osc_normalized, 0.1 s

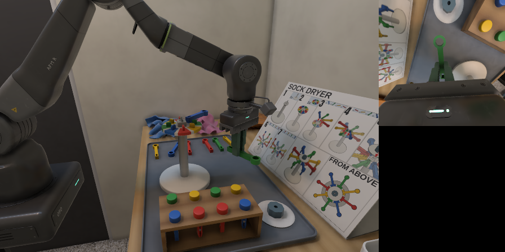R 671 -46 115, 1 0 -100, -87 -50 -1, 11. Base. Camera 461 -539 396, 13 92 -36, 99 -16 -4

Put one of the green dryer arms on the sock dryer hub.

[-0.047, 0.016, 0.166, -0.008, 0.004, 0.236, 1.00, 0.000, 0.000, 0.000]
